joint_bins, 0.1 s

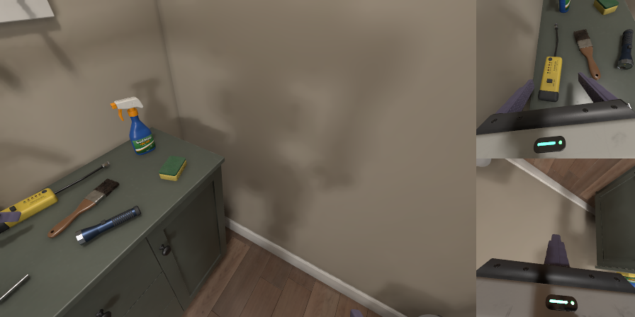R joints -48 -5 5 128 11 -28 -15, 328 -251 758, 79 0 -61, 0 100 0, 0. L joints 26 89 -53 56 150 -51 -80, 447 673 894, 63 -22 -74, -33 -94 0, 116. Torso joints 388. Base. Head 6 40. Camera 154 8 1366, 76 8 -64, 10 -100 0

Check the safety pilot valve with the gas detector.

128 128 128 128 128 128 128 1 127 121 128 121 128 127 123 232 128 128 128 128 128 128
